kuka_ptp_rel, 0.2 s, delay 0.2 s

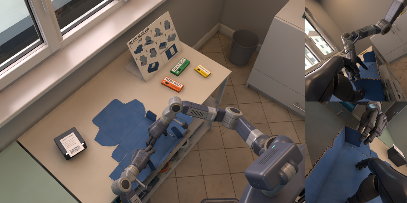R joints 16 71 -60 61 87 -78 -48, 566 0 15, 1 3 -100, 9 100 3, 96, tips 15 -10 124, 23 103 125, 6 103 125, -10 40 66, -22 39 59. L joints 45 48 -45 84 101 -79 -58, 517 115 74, 15 -58 -80, -20 78 -60, 45, tips 15 -16 124, 24 -75 125, 6 -76 125, -10 -40 66, -21 -39 60. Torso joints 356. Base. Camera 86 558 1458, 38 -41 -83, -72 -69 1

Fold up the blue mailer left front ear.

R: SET_middle({middle_x 0.0, middle_y 1.1, middle_z 0.3})
L: PTP_REL {A1 -1.66, A2 -0.52, A3 -0.84, A4 -0.04, A5 0.41, A6 -1.43, A7 -1.49}
L: GRIP(41.4)
